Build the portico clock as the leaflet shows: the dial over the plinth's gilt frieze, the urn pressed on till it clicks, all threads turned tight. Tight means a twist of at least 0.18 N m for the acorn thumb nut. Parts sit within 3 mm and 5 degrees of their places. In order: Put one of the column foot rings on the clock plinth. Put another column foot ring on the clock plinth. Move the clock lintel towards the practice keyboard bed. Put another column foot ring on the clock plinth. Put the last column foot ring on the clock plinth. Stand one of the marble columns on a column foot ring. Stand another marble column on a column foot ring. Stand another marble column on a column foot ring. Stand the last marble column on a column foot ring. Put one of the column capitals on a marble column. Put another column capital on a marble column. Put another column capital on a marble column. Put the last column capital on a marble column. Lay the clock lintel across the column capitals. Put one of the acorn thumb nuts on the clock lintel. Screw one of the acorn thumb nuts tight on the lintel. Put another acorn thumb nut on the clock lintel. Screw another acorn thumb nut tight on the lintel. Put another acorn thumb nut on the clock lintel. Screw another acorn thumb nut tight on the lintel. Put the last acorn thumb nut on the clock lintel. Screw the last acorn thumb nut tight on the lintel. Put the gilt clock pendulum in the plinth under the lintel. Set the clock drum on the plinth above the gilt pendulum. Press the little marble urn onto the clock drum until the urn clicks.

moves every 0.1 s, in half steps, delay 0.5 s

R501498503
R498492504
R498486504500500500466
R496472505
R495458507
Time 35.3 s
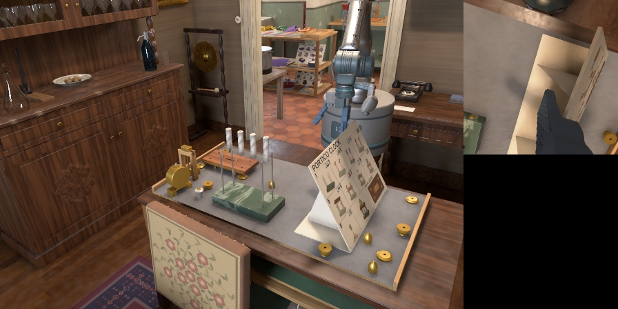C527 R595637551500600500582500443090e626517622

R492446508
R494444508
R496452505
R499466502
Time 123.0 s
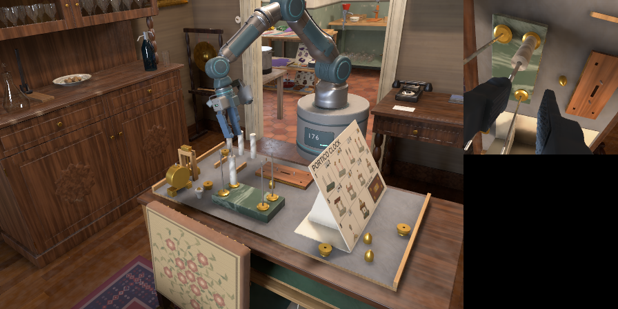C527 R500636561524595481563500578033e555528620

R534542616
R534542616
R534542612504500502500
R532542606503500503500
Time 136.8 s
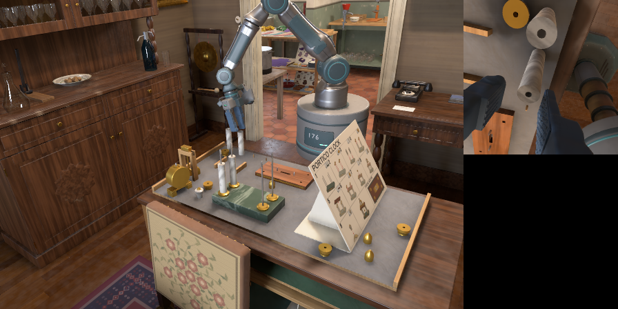C527 R505666637524595482563499577039e545527653

R502508496
R501502498
hold
hold
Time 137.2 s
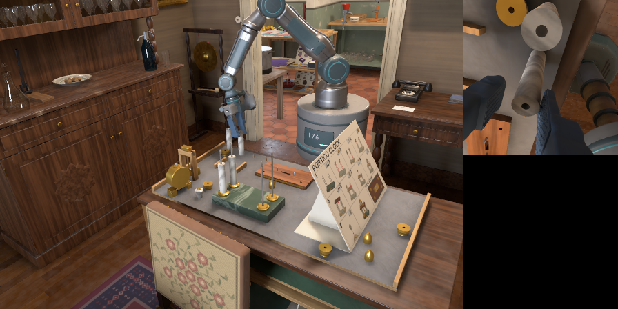C527 R506672636524595482563499577039e542530652

R502498501499502502461
hold
R502498501500500500500
hold
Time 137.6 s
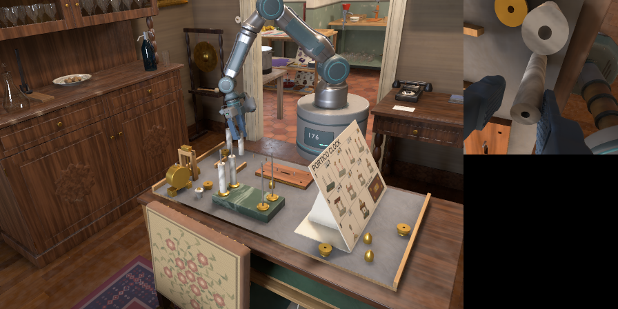C527 R506674636524595482563499577039e541531651

hold
hold
R504498500
hold
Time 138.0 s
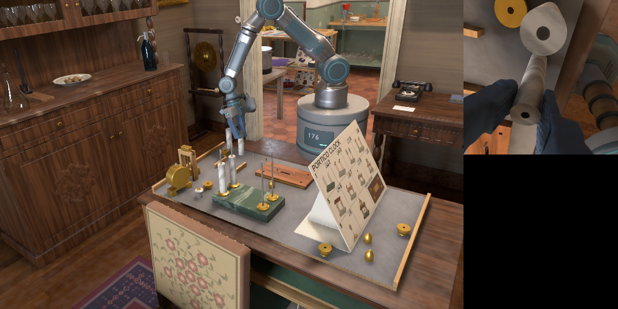C527 R506674636523595481564500577026e541531652

hold
hold
R502492501
R502486501
R502472501
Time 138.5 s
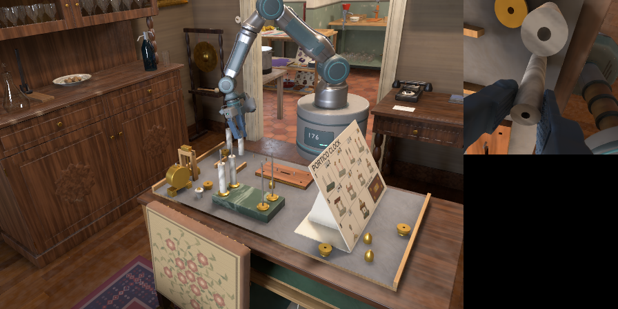C527 R506674636523596482564500577026e541531651

R503460497
R505444489
R506432474501500498500
R508428454502498496500
R509432430502498496500
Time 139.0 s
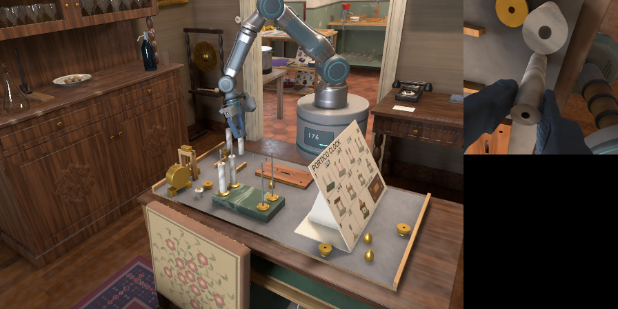C527 R506672636523595481564499577026e542530652

R512438410500498496500
R516444394500498494500
R516448388
R517450386500500496500
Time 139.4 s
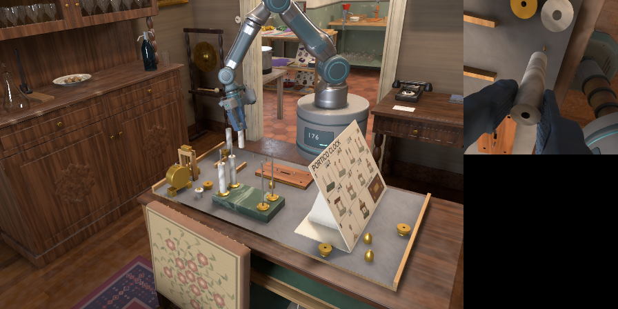C527 R507659630524595482563498577026e550523649

R517450386499500497500
R519450387
R520450385
R522450386498500499500
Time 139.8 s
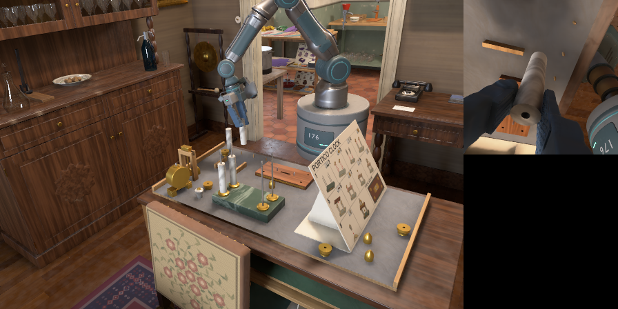C527 R509648610528595485562495578026e556520640

R522450386
R520452385497500501500
R522452386497500503500
R523450386496500505500
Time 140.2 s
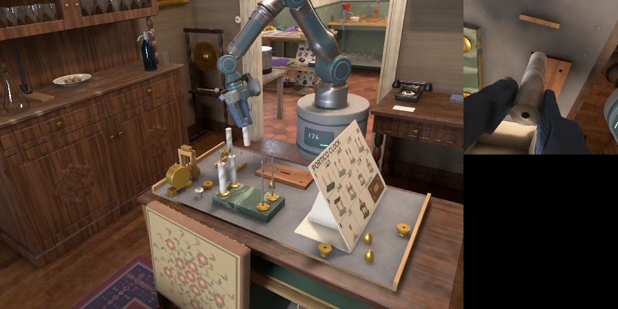C527 R512638586529595485562494578026e561519630

R523450386496502505500
R525452387496502505500
R526456390496502505500
R528458397496502505500
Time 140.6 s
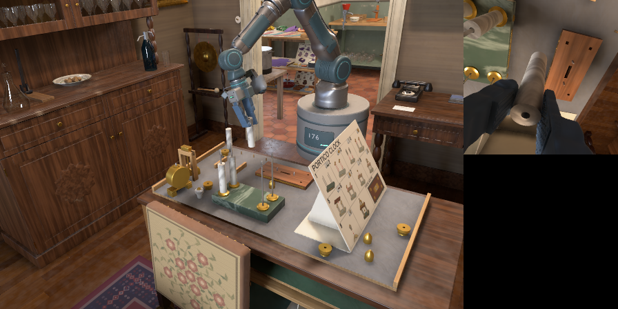C527 R516629562528595485562494578026e565521621

R526466411
R524474428497502503500
R518484451
R514490471
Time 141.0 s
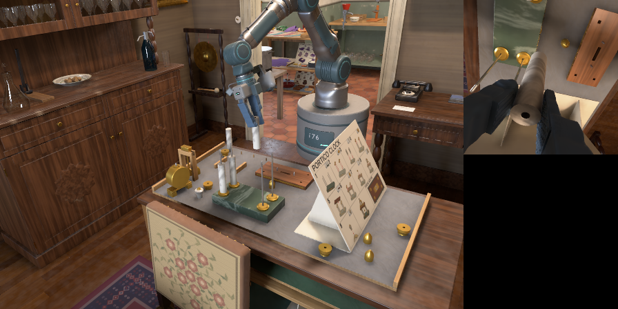C527 R521620539525595483563497578026e568523612

R506494490
hold
hold
hold
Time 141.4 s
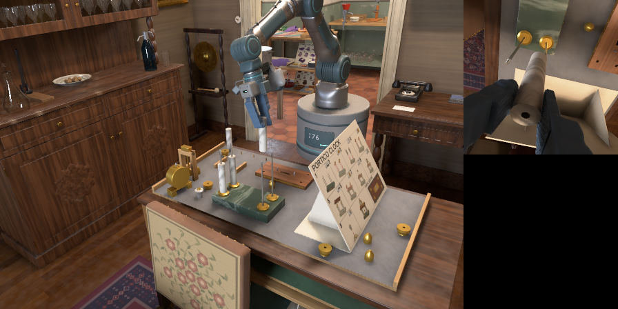C527 R526615523523596482564499577026e570527605

hold
hold
hold
R500496504
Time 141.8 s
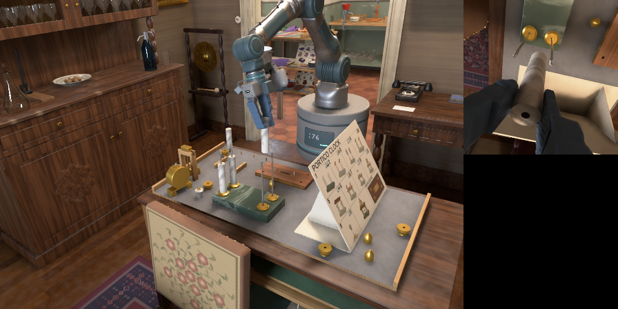C527 R526614521523596481564500577026e570527605

hold
R501496503
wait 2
R507498505
R512498507
R518500510
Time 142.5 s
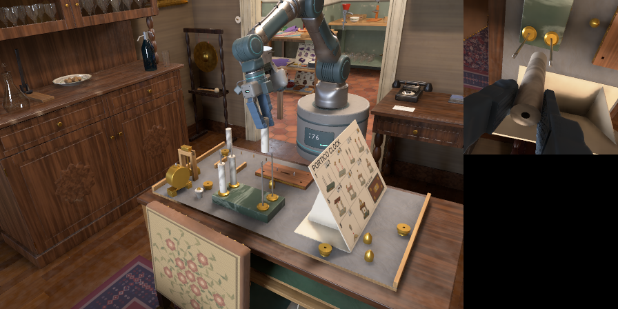C527 R526614522523596481564500577026e570527605

R523502512
R525506513
R523508512
R515514506
R507522505
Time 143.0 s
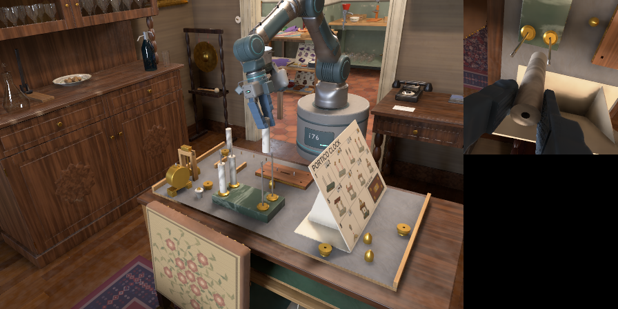C527 R528615523523596481564500577026e571526606

R503534503
R501542503
R501552503
R501560503
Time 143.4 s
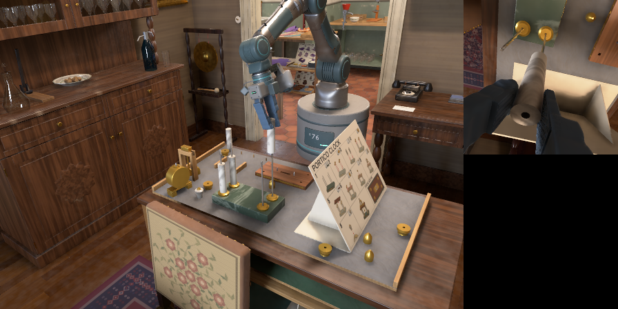C527 R532617524523596481564500577026e573524607

R501566503500500500500
R501566503
R503568503
R501566503
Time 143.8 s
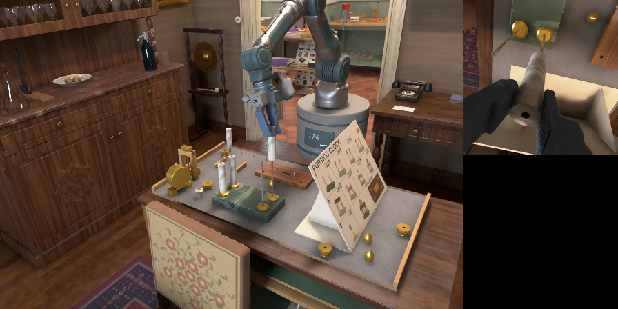C527 R532626524523596482563500577026e572526605

R501566503
R502564501
R502560501
R501552503
